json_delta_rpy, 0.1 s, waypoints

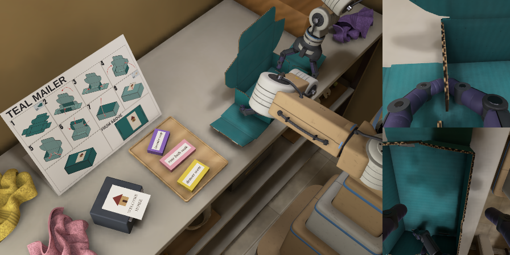R 416 -51 100, 9 18 -98, -99 -6 -10, 97, tips 0 -57 146, 0 56 146. L 486 104 16, 73 0 -68, 2 -100 3, 0, tips 0 6 145, 0 -7 146. Base. Camera 6 889 1150, 39 -43 -81, -73 -69 1

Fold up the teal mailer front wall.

{"right": {"position": {"x": -0.2, "y": 0.0, "z": -0.6}, "rotation": {"roll": 0.2, "pitch": 0.3, "yaw": 0.1}, "thumb": {"thumb_x": 0.0, "thumb_y": 0.2, "thumb_z": 0.0}, "index": {"index_x": 0.0, "index_y": 0.1, "index_z": 0.0}}, "left": {"position": {"x": -0.1, "y": 0.4, "z": -9.1}, "rotation": {"roll": 0.1, "pitch": -0.9, "yaw": 0.0}, "thumb": {"thumb_x": 0.0, "thumb_y": -22.3, "thumb_z": -13.3}, "index": {"index_x": 0.0, "index_y": 33.6, "index_z": -22.4}}, "base": {"forward": 0.5, "left": -0.2, "turn_left": -0.1}}
